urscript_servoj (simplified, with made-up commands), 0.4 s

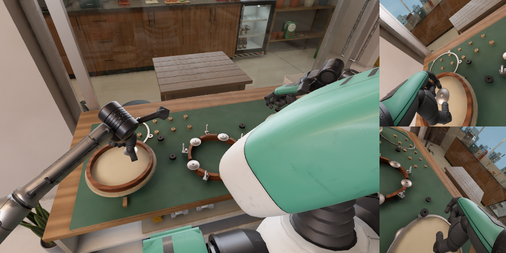R joints 121 74 -85 113 90 -69 15, 575 -255 122, -1 -1 -100, 90 43 -1, 31, tips 16 15 108, 16 79 108, 6 44 74, -10 40 66, -22 39 59. L joints 136 82 -96 133 73 -87 64, 505 284 123, 0 1 -100, -97 -24 0, 23, tips 17 -21 107, 17 -72 108, 6 -46 63, -10 -43 57, -22 -41 51. Torso joints 113. Base. Camera 53 202 569, 75 -17 -64, -23 -97 -1
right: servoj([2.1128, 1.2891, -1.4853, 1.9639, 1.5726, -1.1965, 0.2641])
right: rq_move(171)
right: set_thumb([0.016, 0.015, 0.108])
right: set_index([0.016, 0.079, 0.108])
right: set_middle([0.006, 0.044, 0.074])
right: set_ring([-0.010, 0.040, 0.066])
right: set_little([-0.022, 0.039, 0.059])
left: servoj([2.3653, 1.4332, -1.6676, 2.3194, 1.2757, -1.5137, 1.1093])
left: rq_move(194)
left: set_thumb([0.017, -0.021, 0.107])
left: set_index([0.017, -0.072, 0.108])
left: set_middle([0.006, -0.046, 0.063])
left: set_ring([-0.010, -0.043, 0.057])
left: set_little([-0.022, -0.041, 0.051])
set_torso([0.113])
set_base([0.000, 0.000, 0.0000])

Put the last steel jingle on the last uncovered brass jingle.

right: servoj([2.1144, 1.2899, -1.4840, 1.9637, 1.5746, -1.1982, 0.2627])
right: set_index([0.016, 0.078, 0.109])
right: set_ring([-0.010, 0.040, 0.065])
right: set_little([-0.021, 0.039, 0.059])
left: servoj([2.4270, 1.1182, -1.6823, 2.4128, 1.3387, -1.6613, 1.5672])
left: rq_move(234)
left: set_thumb([0.017, -0.030, 0.105])
left: set_index([0.018, -0.063, 0.105])
left: set_ring([-0.010, -0.043, 0.056])
left: set_little([-0.021, -0.041, 0.052])
